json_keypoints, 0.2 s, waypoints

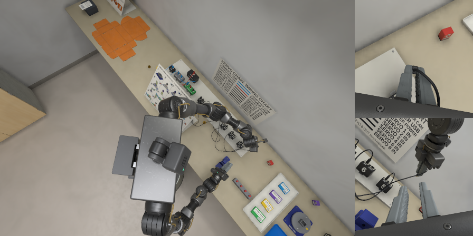R 525 64 970, 65 76 0, 39 -34 85, 20. L 734 222 952, 59 7 -80, 2 -100 -7, 8. Base. Camera 87 -95 2284, 2 33 -94, 99 11 6
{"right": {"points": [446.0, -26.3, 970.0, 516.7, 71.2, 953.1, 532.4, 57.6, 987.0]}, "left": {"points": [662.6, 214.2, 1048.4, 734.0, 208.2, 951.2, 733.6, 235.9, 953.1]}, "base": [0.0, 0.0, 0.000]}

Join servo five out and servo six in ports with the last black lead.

{"right": {"points": [449.3, -30.1, 969.7, 520.0, 67.4, 952.9, 535.8, 53.8, 986.8]}, "left": {"points": [658.8, 210.7, 1046.3, 727.1, 216.7, 947.3, 723.5, 236.3, 948.0]}}
